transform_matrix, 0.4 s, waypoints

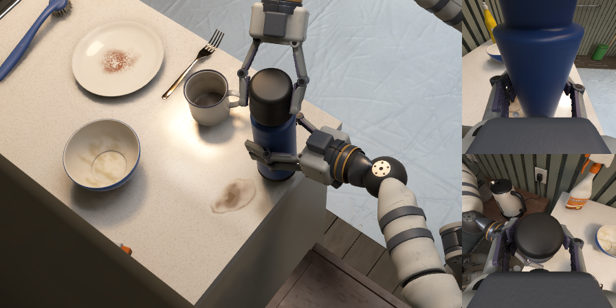R 517 -99 269, 25 75 -61, 94 -33 -1, 70. L 524 -118 130, 74 -63 -26, -65 -76 0, 72. Camera 553 485 1204, 3 -47 -88, -99 11 -10
right matrix: 0.208 0.944 0.255 0.517 0.575 -0.329 0.750 -0.099 0.792 -0.009 -0.611 0.269; gripper: 0.070
left matrix: 0.197 -0.648 0.736 0.524 -0.166 -0.762 -0.626 -0.118 0.966 0.001 -0.257 0.130; gripper: 0.072

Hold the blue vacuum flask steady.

right matrix: 0.217 0.940 0.262 0.516 0.577 -0.340 0.743 -0.100 0.787 -0.010 -0.616 0.255; gripper: 0.061
left matrix: 0.196 -0.648 0.736 0.523 -0.166 -0.762 -0.626 -0.118 0.966 0.000 -0.257 0.130; gripper: 0.063
